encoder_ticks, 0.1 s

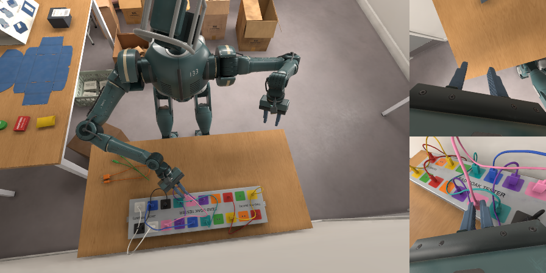R joints 74 36 -92 100 -143 36 48, 574 -25 93, 63 52 -57, 64 -77 0, 11. L joints 133 98 -101 136 -90 105 1, 315 397 256, 34 12 -93, -52 -80 -30, 42. Torso joints 307. Base. Camera 711 19 1045, -40 8 -91, 10 99 4
2892,2458,1005,3189,423,2453,2593,11,3558,3165,903,3591,1029,3238,2054,42,307,0,0,2048

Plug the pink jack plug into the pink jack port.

2892,2457,1000,3186,420,2449,2596,0,3558,3165,903,3591,1029,3238,2054,42,307,0,0,2048
